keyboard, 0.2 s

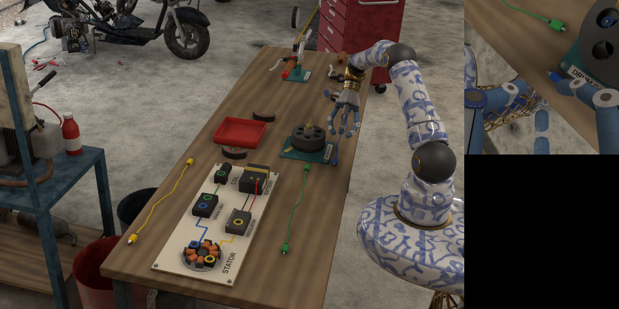R 384 905 1673, -24 78 -57, 19 61 77, 41, tips 0 -28 147, 24 14 147, -24 14 147. Base. Camera 1857, 0 51 86, 100 0 0

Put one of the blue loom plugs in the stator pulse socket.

> a8 f22 w2 k3 q1 l2
